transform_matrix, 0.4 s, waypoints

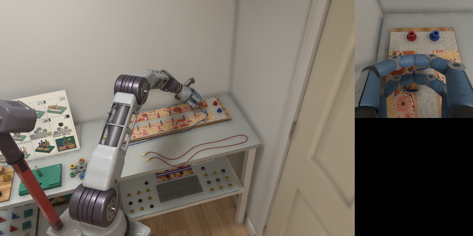R 1112 51 71, 50 -50 -71, -69 -72 2, 0, tips 18 -4 130, 18 5 131, -18 6 131, -18 -7 131. Camera -12 -548 1082, 62 41 -66, 51 -86 -5
matrix: 0.516 -0.695 0.501 1.112 -0.482 -0.719 -0.501 0.051 0.708 0.017 -0.706 0.071; gripper: 0.000; thumb: 0.018 -0.004 0.130; index: 0.018 0.005 0.131; middle: -0.018 0.006 0.131; ring: -0.018 -0.007 0.131

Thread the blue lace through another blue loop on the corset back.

matrix: 0.517 -0.695 0.499 1.117 -0.483 -0.718 -0.501 0.047 0.707 0.017 -0.707 0.057; thumb: 0.018 0.017 0.112; index: 0.018 -0.027 0.100; middle: -0.018 -0.026 0.101; ring: -0.018 0.025 0.101
